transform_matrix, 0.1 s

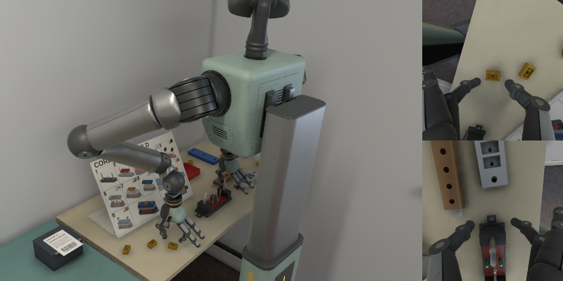R 297 -269 62, 0 -19 -98, -99 -13 3, 66, tips 0 -42 145, 23 101 130, 0 41 147, -23 100 131. L 206 157 52, -3 -1 -100, 89 46 -3, 44, tips 0 32 145, 23 -101 130, 0 -30 147, -23 -102 129. Base. Camera -629 968 1018, 58 -68 -44, -73 -68 8
right matrix: 0.135 -0.991 -0.005 0.297 -0.972 -0.131 -0.193 -0.269 0.191 0.031 -0.981 0.062; gripper: 0.066; thumb: 0.000 -0.042 0.145; index: 0.023 0.101 0.130; middle: 0.000 0.041 0.147; ring: -0.023 0.100 0.131
left matrix: -0.456 0.890 -0.025 0.206 0.890 0.456 -0.013 0.157 0.000 -0.028 -1.000 0.052; gripper: 0.044; thumb: 0.000 0.032 0.145; index: 0.023 -0.101 0.130; middle: 0.000 -0.030 0.147; ring: -0.023 -0.102 0.129
base: 0.000 0.000 0.000

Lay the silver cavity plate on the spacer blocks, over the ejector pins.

right matrix: 0.162 -0.987 -0.015 0.301 -0.979 -0.159 -0.125 -0.321 0.121 0.035 -0.992 0.060; gripper: 0.067; index: 0.023 0.102 0.129; middle: 0.000 0.041 0.146; ring: -0.023 0.104 0.128
left matrix: -0.455 0.890 -0.025 0.205 0.890 0.455 -0.012 0.155 0.001 -0.027 -1.000 0.053; index: 0.023 -0.102 0.129
